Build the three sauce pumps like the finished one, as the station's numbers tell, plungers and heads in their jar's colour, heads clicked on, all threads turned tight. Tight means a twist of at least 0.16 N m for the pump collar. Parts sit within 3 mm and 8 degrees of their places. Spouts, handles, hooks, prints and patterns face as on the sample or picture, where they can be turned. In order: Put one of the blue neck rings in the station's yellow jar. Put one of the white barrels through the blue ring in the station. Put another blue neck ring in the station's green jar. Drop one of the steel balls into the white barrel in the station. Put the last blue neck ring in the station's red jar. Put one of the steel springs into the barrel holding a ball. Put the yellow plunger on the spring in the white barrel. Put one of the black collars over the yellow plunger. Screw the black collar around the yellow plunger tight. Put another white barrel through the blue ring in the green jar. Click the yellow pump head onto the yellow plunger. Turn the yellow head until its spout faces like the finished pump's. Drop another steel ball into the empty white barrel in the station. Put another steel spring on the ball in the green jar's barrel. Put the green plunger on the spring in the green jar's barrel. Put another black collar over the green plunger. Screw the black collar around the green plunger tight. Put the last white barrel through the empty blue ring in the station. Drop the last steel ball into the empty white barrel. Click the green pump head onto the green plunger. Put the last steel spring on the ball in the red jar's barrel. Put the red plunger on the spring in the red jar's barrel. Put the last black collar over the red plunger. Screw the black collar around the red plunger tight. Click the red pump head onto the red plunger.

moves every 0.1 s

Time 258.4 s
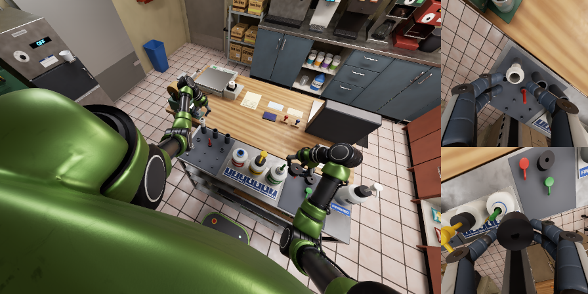C560 R591666315501600499575498434049t500466645i512533646m488534647e567653238 L468686420494600500600506504037t500528645i512473647m488473647e456631332

R500499498
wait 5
R497500504 L500504497500501500500
R493501511 L500509496
R486504521 L500517496
R482508527500501501500 L500522496500501500500
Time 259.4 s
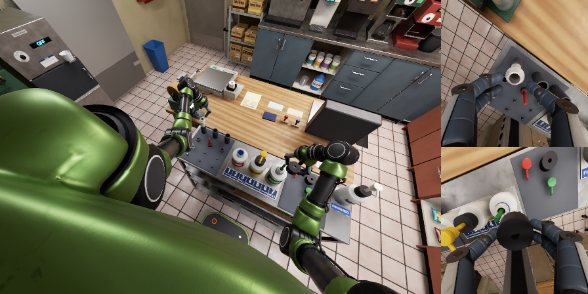C560 R588667318501600499575498434049t500466645i512533646m488534647e567653240 L468689420494600500600506504037t500528645i512473647m488473647e456632332

R484518524 L500521497
R489527516 L500517498
R495530506501500500500 L500509498
R498527501
R500521498
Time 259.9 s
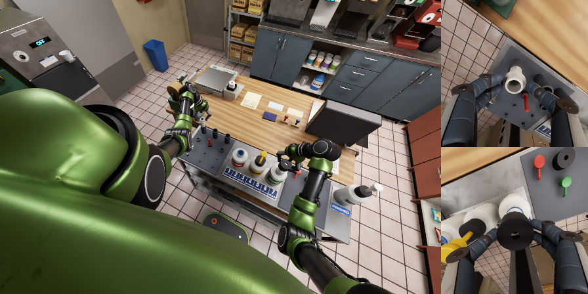C560 R584676325501600498575498434049t500466645i512533646m488534647e566653240 L468696419494600500600506503037t500528645i512473647m488473647e456632332

R500516498
hold
R500504499
hold
hold
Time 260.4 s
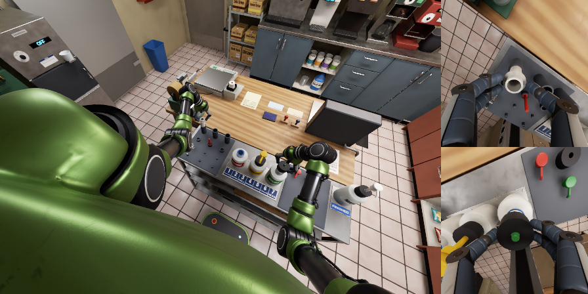C560 R584681325501600499575499434049t500466645i512533646m488534647e565654239 L468696419494600500600506503037t500528645i512473647m488473647e456632332

hold
R501501498500497500500
R501503498500494500500
R501506498500488500500
R501508498500483500500
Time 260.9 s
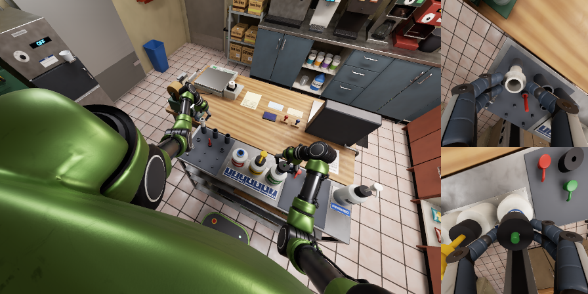C560 R584682325501600499579499438049t500466645i512533646m488534647e565653239 L468696419494600500600506503037t500528645i512473647m488473647e456632332

R502510498500480500500
R502511498500479501500
R502511498500479501500
R501511498500479500500
R501509498500482500500
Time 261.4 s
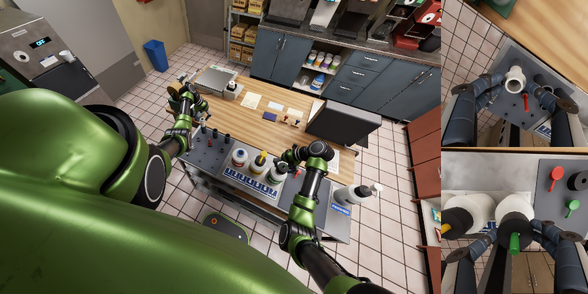C560 R585687325501600499593499464049t500466645i512533646m488534647e567652242 L468696419494600500600506503037t500528645i512473647m488473647e456632332

R500507498500486500500
R500505499500490500500
R500505499500493500500
R501506499
R501508498500498500500
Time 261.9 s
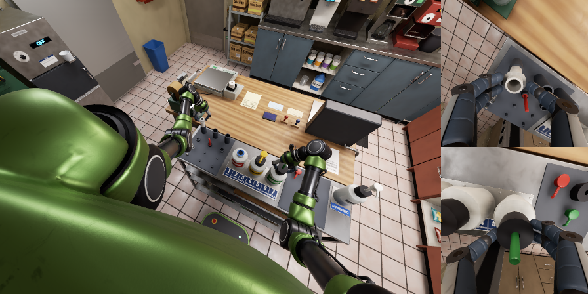C560 R585690325501600499598499479049t500466645i512533646m488534647e567652244 L468696419494600500600506503037t500528645i512473647m488473647e456632332

hold
R500503498
hold
hold
R500501498501516500500
R500501498501532500500
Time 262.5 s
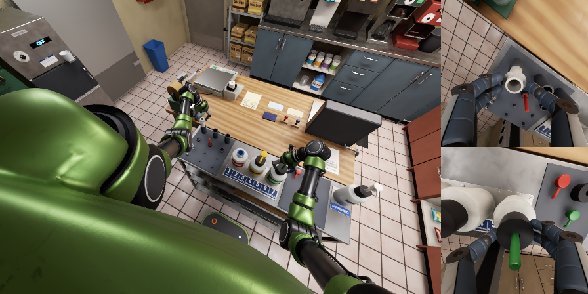C560 R585691325501600499597499476049t500466645i512533646m488533646e567652243 L468696419494600500600506503037t500528645i512473647m488473647e456632332

R500501498501545500500
R500501497501550500500
R500501497501551500500
R500501497501551500500
R500501497501551500500
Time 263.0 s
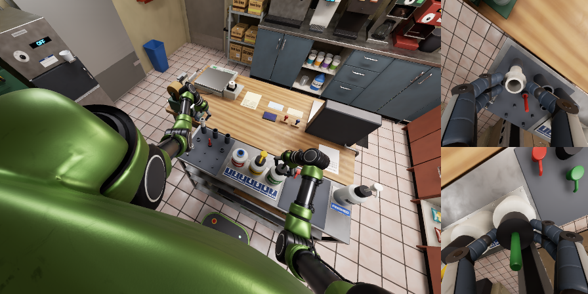C560 R585691325501600499561498421049t500466645i512533646m488533646e563655233 L468696419494600500600506503037t500528645i512473647m488473647e456632332

R500501497501551500500
R499501497501551500500
R499500498501549500500
R499500498501535500500
R499500498501520500500
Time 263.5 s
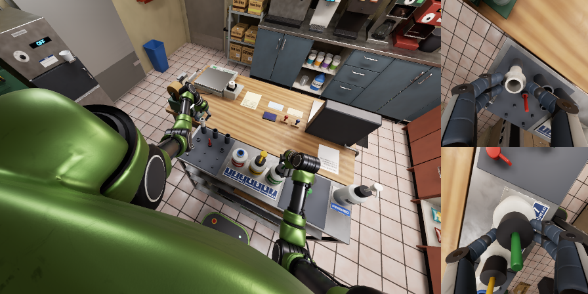C560 R585691325501600499497499400049t500466645i512532646m488533646e559656228 L468696419494600500600506503037t500528645i512473647m488473647e456632332

hold
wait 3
Rt500509499i500494499m500493499
R499499498t500499500i500499500m500499500
Rt500499500i500501500m500501500
Rt500498500i500503500m500503500
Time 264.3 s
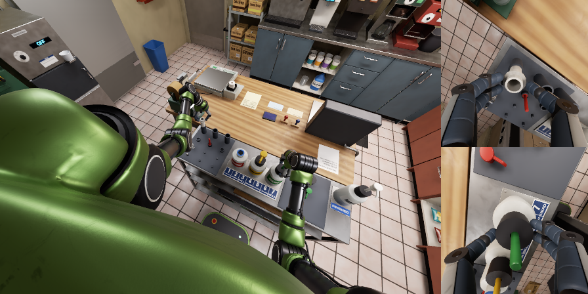C560 R585691325501600499490499400053t500464645i512534646m488534646e558656227 L468696419494600500600506503037t500528645i512473647m488473647e456632332

Rt500497500i500504500m500504500
R500500498500496500500t500493500i500509500m500508500
R500500498500478500500t500483500i500516500m500515500
R501500498500458500500t500478500i500522500m500522500
R501499499500443501500t500482500i500519500m500519500
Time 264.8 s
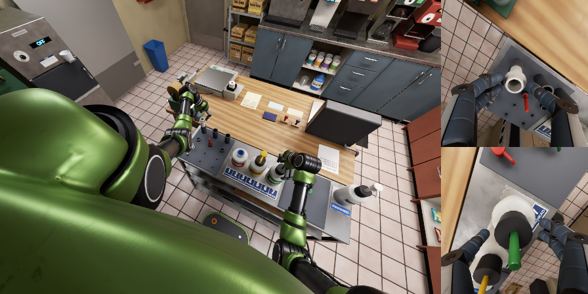C560 R585692325501600498510498401082t500449646i512549647m488548647e559656228 L468696419494600500600506503037t500528645i512473647m488473647e456632332

R501497500500440501500
R501493500501456501500 L501499499
R501487499501476501500
R501482496
R503480491
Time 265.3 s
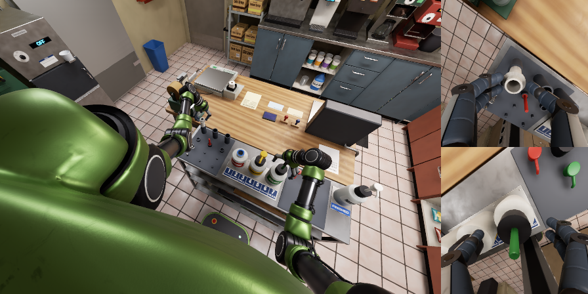C560 R585687324501600499562499421104t500439646i512560647m488560647e562655233 L468696419494600500600506503037t500528645i512473647m488473647e456632332

R506485480
R509492470
R510499466501500501500
R510503468
R507507478
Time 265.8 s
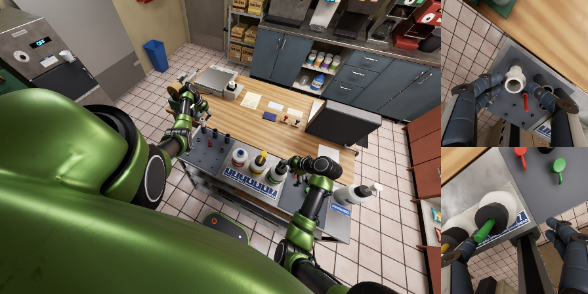C560 R588685314500600501562501422104t500439646i512560647m488560647e561656227 L468696419494600500600506503037t500528645i512473647m488473647e456632332

R504508488
R502507495
hold
hold
hold
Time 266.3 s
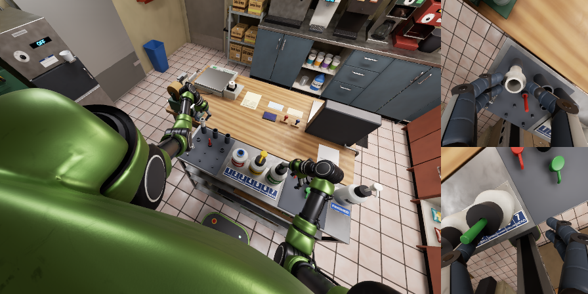C560 R589687312499600501562502422105t500438645i512560647m488560647e560657225 L469696419494600500600506503037t500528645i512473647m488473647e456631333

R501503505 Lt500495500i500505500m500505500
R502503511 L501500499
R505503515498500499500 Li500505500m500505500
R508503515 Lt500495500i500505500m500505500
R512503512 L500500499t500496500i500505500m500505500
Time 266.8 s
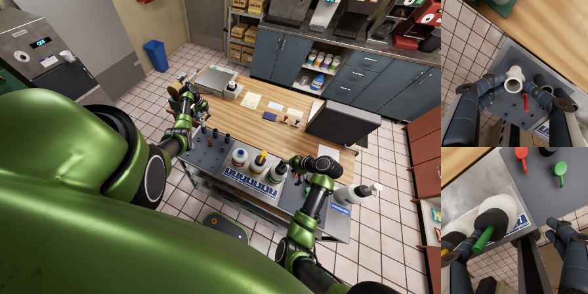C560 R591687317499600501562501422105t500438645i512560647m488560647e562656229 L469696420494600500600506503026t500522645i512479647m488479647e456631333

R515503509t500501501 Lt500495500i500506500m500501500
R518503504 Lt500498500i500500499
R519503499 L500499498t500491497i500508497m500507498
R518503494t500504501 L500494498t500483493i500515494m500514495
R516503489t500506501 L500485498t500477489i500520492m500520492
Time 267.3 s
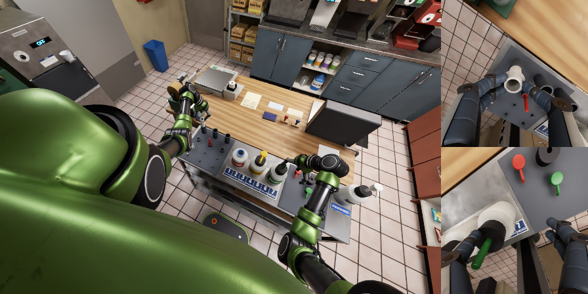C560 R597687318499600501562502422109t500434645i512560647m488560647e565655232 L469696419494600500600506503021t500519645i512481646m488481647e456632332

R513503485t500507501 L501468499t500479490i500518493m500518493
R510503481t500508502 L501452498
R505502479t500508502 L501441498i500518493
R500503478t500509502 L503437495
R494503480 L512443486
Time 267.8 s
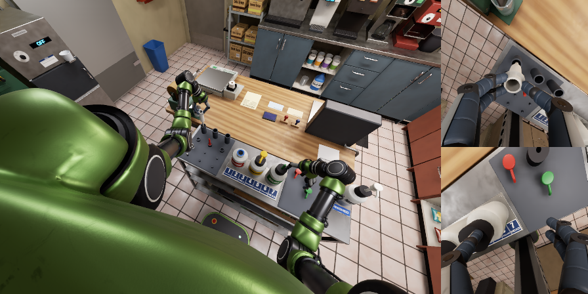C560 R600687311499600501562502421106t500437645i512560647m488560647e564656229 L469675419494600500600506503020t500518644i512481646m488481646e456632332

R490503482t500508501 L524453474
R486504486 L535465462
R483504490t500506501 L543473454
R482504494 L546478450
R481504499t500504501 L548482448
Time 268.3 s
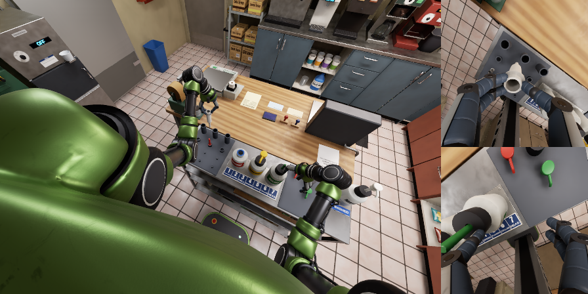C560 R594687308499600502562502421102t500441646i512560647m488560647e560657224 L484662403494600501600506503020t500518644i512481646m488481646e462638324

R483504504t500503501 L548484448
R484504509t500502501 L548487448
R488504513t500500501 L548488448
R491505515t500499501 L548489448
R497505517t500497501 L548490448
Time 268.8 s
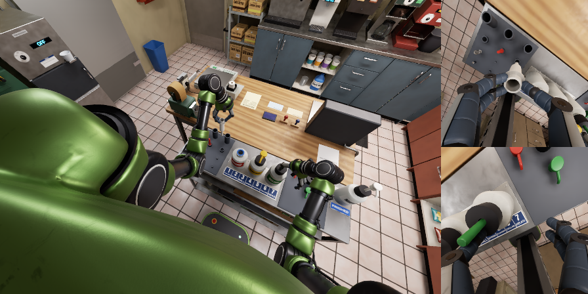C560 R589687313499600502562502421100t500443646i512560647m488560647e560657226 L505656382494600501600506503020t500518644i512481646m488481646e469646312

R502505517t500497500 L548491448
R507505515t500496500 L549492448
R510505513t500496499 L548493449
R514505509 L545494451
R516504506t500497499 L541496456
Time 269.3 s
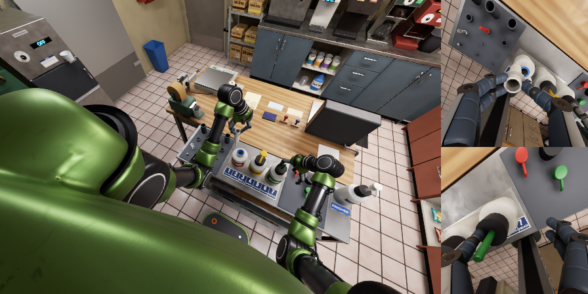C560 R593688319499600501562502422105t500438646i512560647m488560647e563656231 L525653361494600500600506503020t500518644i512481646m488481646e476649302

R518504501 L530500467
R517503496 L519504479
R515503491 L509504489
R513503487t500503501
R509502483t500505502
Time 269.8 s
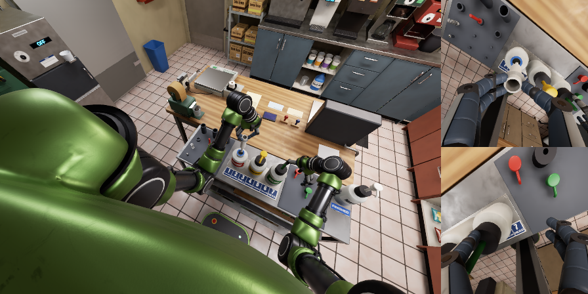C560 R599688316499600501562502422110t500433644i512560647m488560647e565655232 L531655353494600500600506503020t500518644i512481646m488481646e478650296

R505502481t500507502
R499502480t500508502
R494503480t500509502
R489503482
R486503485t500508502
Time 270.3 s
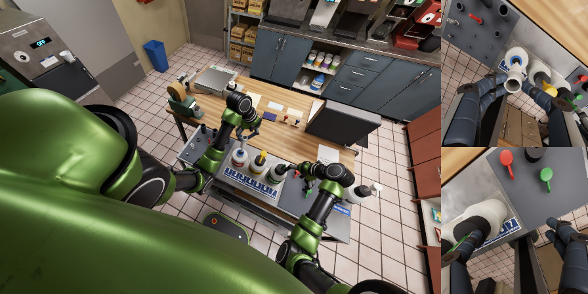C560 R599688310499600502562502421107t500436645i512560647m488560647e562656227 L531655353494600500600506503020t500518644i512481646m488481646e477651297

R483503490t500508502
R481504495
R480504500t500507501
R481504504
R483505508t500504501
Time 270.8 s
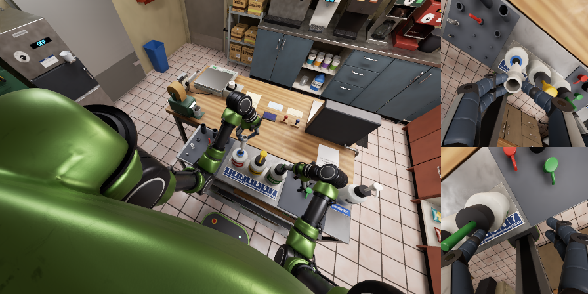C560 R592688309499600502561502421101t500442646i512560647m488560647e559657224 L531655353494600500600506503020t500518644i512481646m488481646e478650297

R486505511
R491505514t500500501 L499500500
R495505517t500498500
R500505517t500496500
R505505517t500496499
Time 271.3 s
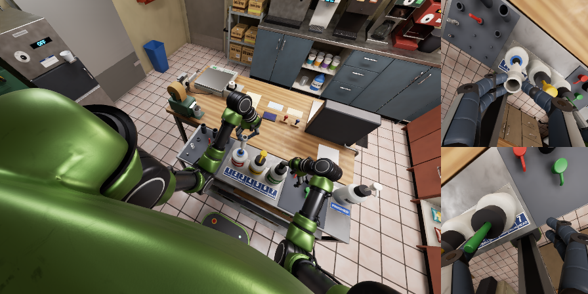C560 R590688316499600502562502422100t500443646i512560647m488560647e561656228 L532655354494600500600506503020t500518644i512481646m488481646e478650297

R510505514t500495499
R514505511
R516505506t500496500
R517504502t500496500
R513504499
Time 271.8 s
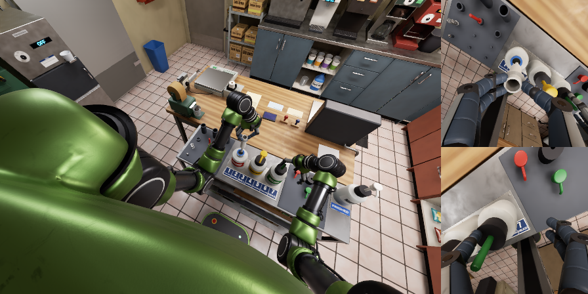C560 R596689319498600501563502422109t500434645i512560647m488560647e565655232 L532655353494600500600506503020t500518644i512481646m488481646e478650297

Rt500501501
Rt500504501
Rt500506501
Rt500508502
Rt500509502
Rt500510502 Lt500480492i500519493
Rt500510502
Rt500511502 L501500499
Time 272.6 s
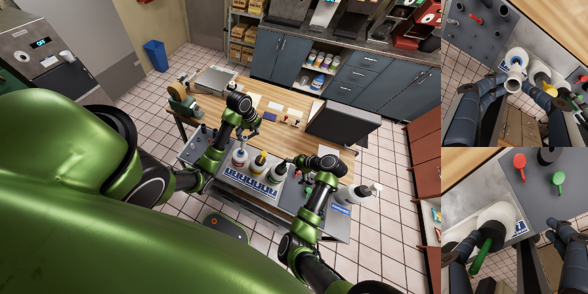C560 R597689319499600501563502422109t500434644i512560647m488560647e565655233 L532655353494600500600506503020t500518644i512481646m488482646e478650297

Rt500511502
Rt500511503
Rt500512503
R501503498
Rt500512502
Rt500512502
R501500498t500512501i500491500m500492500 L500502499
R501494497t500514500i500488500m500488500 L500507499
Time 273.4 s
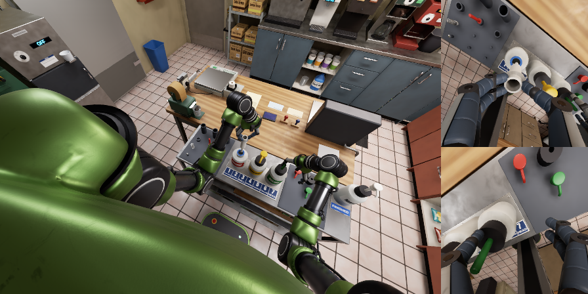C560 R597688319499600501562502422098t500441645i512556647m488557647e565655233 L532655353494600500600506503020t500518644i512482646m488482646e478650296

R493491502i500488500m500488500 L499516499500500501500
R478492511t500512500i500488500m500488500 L499527499501500501500
R467497518t500501500i500499500m500499500 L498534499
R466504518t500508500i500494500m500495500 L498538498
R474512513t500503500i500497500 L498534499
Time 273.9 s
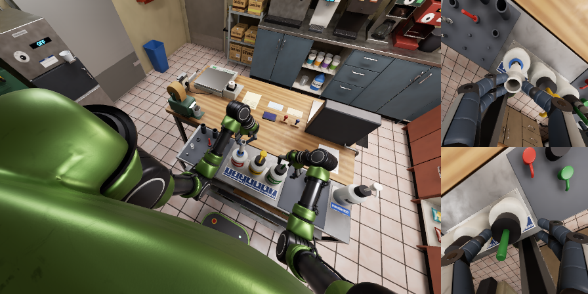C560 R587687324500600500562500422073t500455645i512545647m488546647e563655234 L531667353493600500600507503020t500519644i512482646m488482646e474653292

R486518506t500505500i500495500m500495500 L499527499
R495518502501490500500t500503500i500496500m500495500 L499519499
R499512499501471500500t500509500i500494500m500494500 L500513499
R500505499500454500500t500502500i500498500m500497500 L500509499
R500501499500444500500t500508499i500494499m500494499
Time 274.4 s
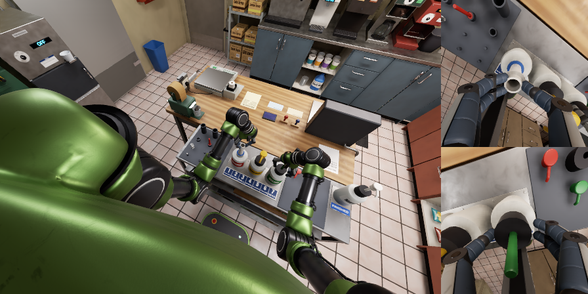C560 R585693325501600500585499447061t500461646i512539647m488539647e564654237 L531675353493600501600507503020t500519644i512482646m488482646e472654289

R500499500500451501500t500498500i500501500m500501500
R499499500500469501500i500501500m500501500
Rt500497500
R499499498
hold
